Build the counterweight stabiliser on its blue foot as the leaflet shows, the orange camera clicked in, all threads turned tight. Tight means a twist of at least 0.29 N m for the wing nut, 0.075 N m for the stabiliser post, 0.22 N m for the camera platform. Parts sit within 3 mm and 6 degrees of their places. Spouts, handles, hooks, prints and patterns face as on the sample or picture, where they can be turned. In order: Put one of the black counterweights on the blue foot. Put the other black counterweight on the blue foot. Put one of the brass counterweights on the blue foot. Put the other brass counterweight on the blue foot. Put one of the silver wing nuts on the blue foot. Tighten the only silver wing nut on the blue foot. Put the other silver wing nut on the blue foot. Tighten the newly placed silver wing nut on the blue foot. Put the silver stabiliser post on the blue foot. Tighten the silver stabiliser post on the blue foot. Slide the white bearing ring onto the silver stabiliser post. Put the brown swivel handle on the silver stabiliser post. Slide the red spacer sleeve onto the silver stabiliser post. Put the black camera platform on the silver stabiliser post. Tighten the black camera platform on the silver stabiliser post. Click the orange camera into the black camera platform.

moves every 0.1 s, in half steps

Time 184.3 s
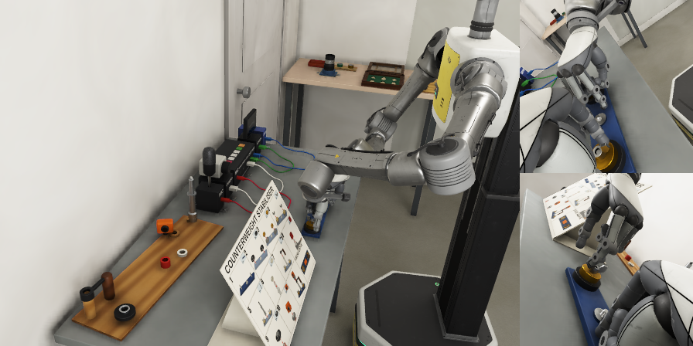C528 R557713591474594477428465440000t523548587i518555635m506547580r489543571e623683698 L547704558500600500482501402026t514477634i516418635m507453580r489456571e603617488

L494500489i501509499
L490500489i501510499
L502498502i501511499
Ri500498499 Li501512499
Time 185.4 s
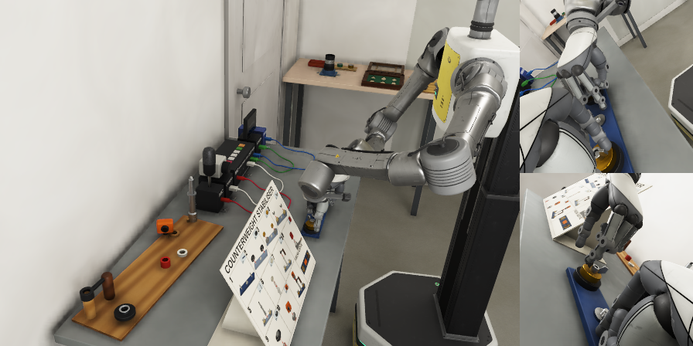C528 R557713591474594477428465440000t523548587i518556636m506547580r489543571e623683698 L548704558500600500482500402022t514477634i517425635m507453580r489456571e603617487

Ri500495498 L501476504i500502499
L494472515
L485482543i499497501
Ri501495498 L480492552i499495501
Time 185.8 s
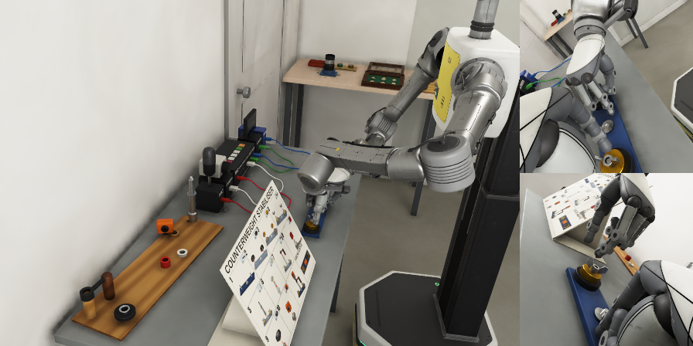C528 R557713591473594477428465441000t523548587i518556636m506547580r489543571e623683698 L546699562500600500482500402021t514477634i517427635m507453580r489456571e601616488

L487498532
L498498511i500497500
hold
Ri501495498
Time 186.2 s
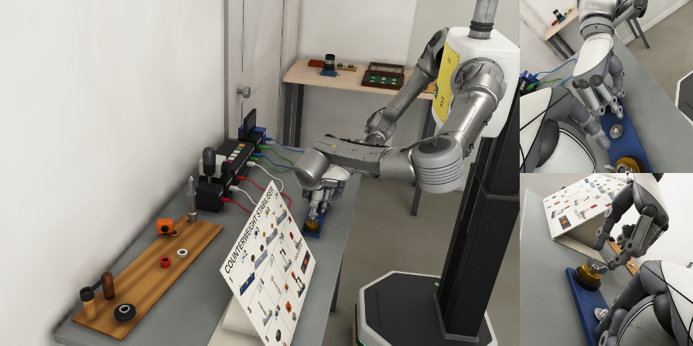C528 R556713591474594477428465441000t523548587i518555635m506547580r489543571e623683698 L545699566500600500482500402023t514477634i516422635m507453580r489456571e599617490

hold
L500500502500494500500t500498500i500501500
L500500500500462500500t501495500i500505500
L500502498498426500500
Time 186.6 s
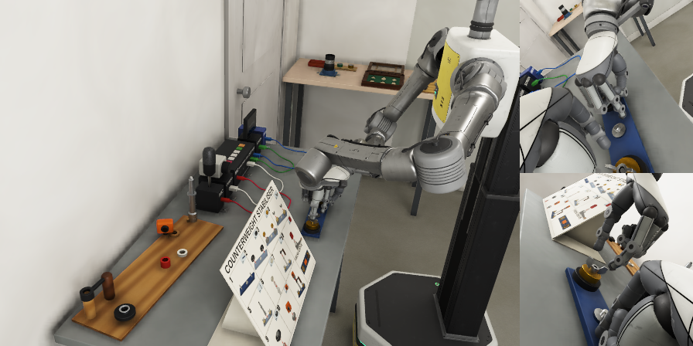C528 R556713591474594477428465441000t523548587i518555635m506547580r489543571e623683698 L545699566500600500486500401022t514476634i516422635m507453580r489456571e601616489

L502500500498408500500t501496500i500505500
L505498505502410502500t501496500i500505500e571542474
L503498508502408502500t500496499i500505499e587596484
L503500504500402502500t501482495i502518494m500500498r500500498e585624502
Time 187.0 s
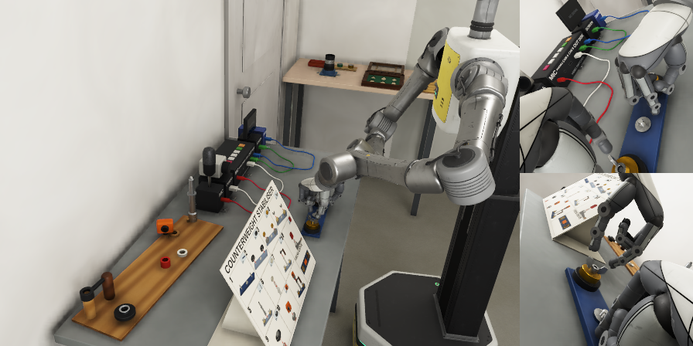C528 R557713591474594477428465441000t523548587i518554635m506547580r489543571e623683698 L545699566502600500554499416012t515470634i517430635m507453580r489456571e614623484

Ri500496498 L498498500499398504500t500499500i499500500m499500500r500500501
L498498500499396504500t500493498i501507498m500500499r500500499
Ri500497498 L498500500498396502500t501484494i503515494m500500497r500500497
L498500502498396502500t499506502i499494502m500500501r500500501
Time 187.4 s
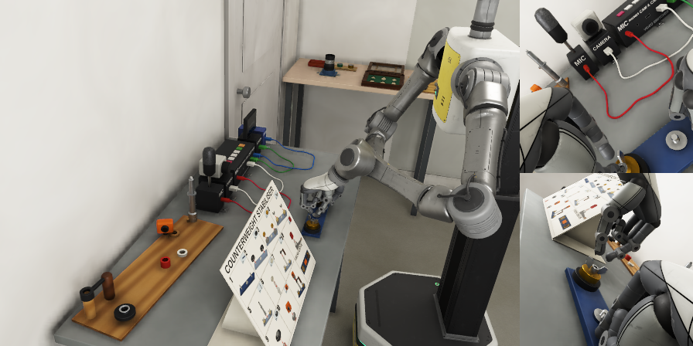C528 R557713591474594477428465441000t523548587i518554635m506547580r489543571e623683698 L545699566502600501596499474000t518457631i519443631m507453578r489456569e626649491

L500498502498422502500r500500502
L500498502498462502500
Ri500498499 L500500500
Ri500498499 L500502500498498500500
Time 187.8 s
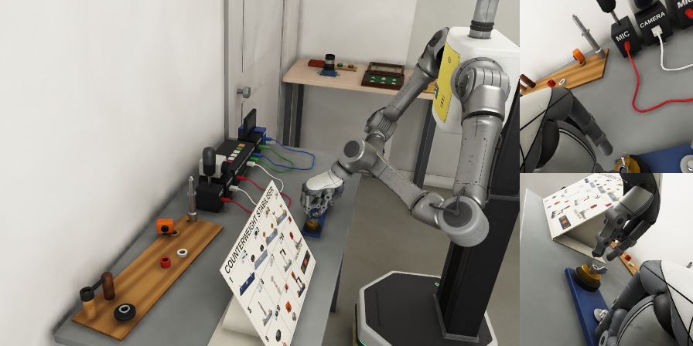C528 R557713591474594477428465441000t523548587i518554635m506547580r489543571e623683698 L545699566500600501600500508011t515469634i516431636m507453580r489456571e626661500

L500500500
Ri500499499
L500506500
L502516502
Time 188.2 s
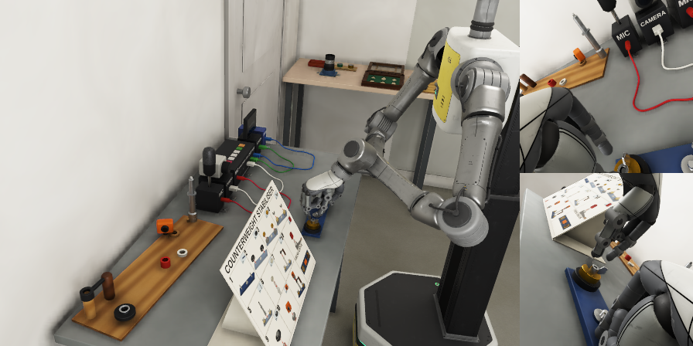C528 R557713591474594477428465441000t523548587i518554635m506547580r489543571e623683698 L545699566500600500600500509011t515469634i516431636m507453580r489456571e626661500

Ri500499499 L504524501498500500500
Ri500500499 L502528502
L500524500
L500512500
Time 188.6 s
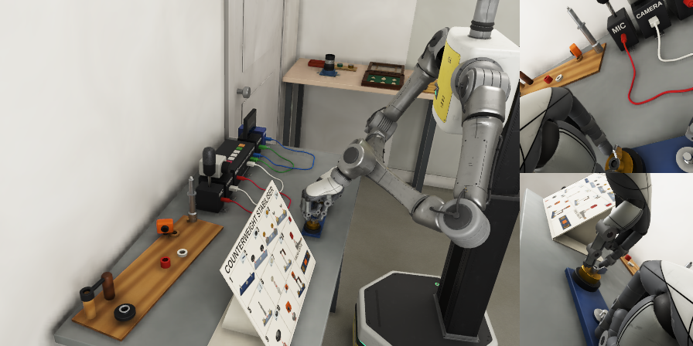C528 R557713591474594477428465440000t523548587i518554635m506547580r489543571e623683698 L545705566500600499600500509011t515469634i516431636m507453580r489456571e628663501

hold
Ri500501500
Lt500499500i500501500
L500498502500510500500t500498500i500502500
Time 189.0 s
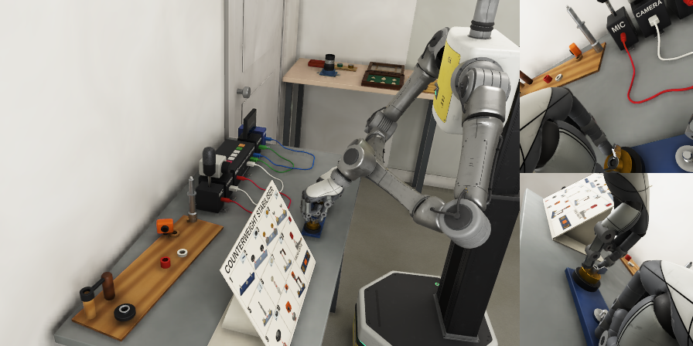C528 R557713591474594477428465440000t523548587i518554635m506547580r489543571e623683698 L545705566500600499600500508010t515469634i517431636m507453580r489456571e628664501

Ri499501500 L500498502500528500500t501489497i501510497m500500498r500500499
L500500500500550500500t500498500i500502500m500501500r501500500
L500500500500568500500t500493498i501507498m500500499r500500499
L500500500502580498500t500495499m500500498r500500498
